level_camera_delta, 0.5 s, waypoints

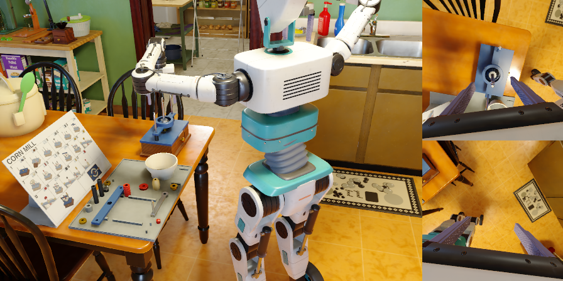R 383 517 1841, 0 100 0, 86 0 51, 128. L -242 730 1682, 0 100 1, 100 0 7, 102. Base. Camera 1732, -1 49 87, 100 3 0

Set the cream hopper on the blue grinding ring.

R500500500 L518462430499510500460 B500500500
